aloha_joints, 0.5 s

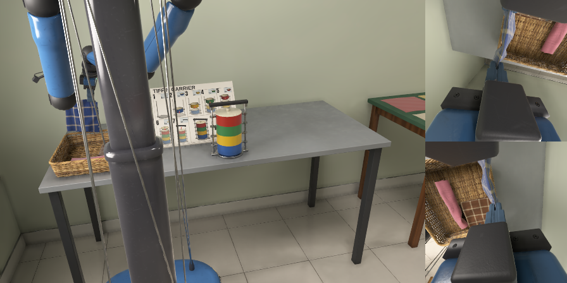R joints -44 36 66 -1 -85 -46, 532 221 253, 22 20 -96, 98 -3 22, 2. L joints 18 15 102 7 -105 -107, 536 334 254, 22 -6 -97, -97 2 -22, 5. Torso joints 840. Base. Camera -1097 -84 715, 90 -15 -42, -18 -98 -4
[0.311, 0.255, 1.780, 0.125, -1.836, -1.866, 0.05, -0.771, 0.634, 1.155, -0.010, -1.488, -0.797, 0.02, 0.840, 0.000, 0.000, 0.000]

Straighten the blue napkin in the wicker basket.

[0.276, 0.392, 1.561, 0.133, -1.709, -1.842, 0.07, -0.702, 0.797, 0.847, -0.014, -1.311, -0.868, 0.00, 0.840, 0.000, 0.000, 0.000]
